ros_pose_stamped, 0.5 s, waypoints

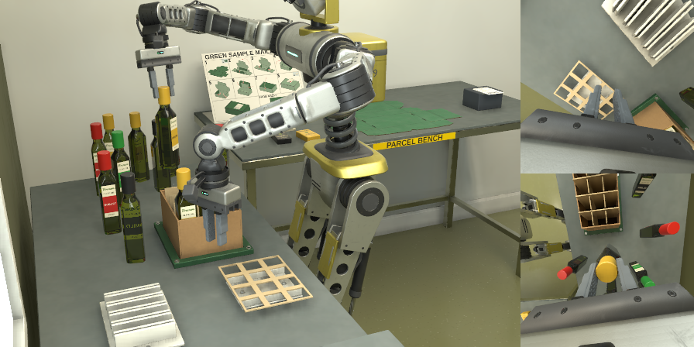R 438 -135 1114, -3 21 -98, 99 15 0, 33. L 437 391 922, 0 0 -100, 52 -85 0, 22. Base. Camera 714 1587 1522, -28 -89 -35, -95 31 -3
right_pose: {position: {x: 0.4378, y: -0.1345, z: 1.1143}, orientation: {x: -0.649, y: -0.753, z: -0.068, w: 0.081}}
right_gripper: {position: 0.0331}
left_pose: {position: {x: 0.4373, y: 0.3907, z: 0.9218}, orientation: {x: -0.963, y: -0.271, z: -0.001, w: 0.001}}
left_gripper: {position: 0.0222}
base: {forward: 0.0000, left: 0.0000, turn_left: 0.000}

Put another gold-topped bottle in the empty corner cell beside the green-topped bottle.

right_pose: {position: {x: 0.3695, y: 0.0371, z: 1.1577}, orientation: {x: -0.471, y: -0.876, z: -0.048, w: 0.092}}
right_gripper: {position: 0.0225}
left_pose: {position: {x: 0.4372, y: 0.3908, z: 0.9220}, orientation: {x: -0.963, y: -0.271, z: -0.001, w: 0.001}}
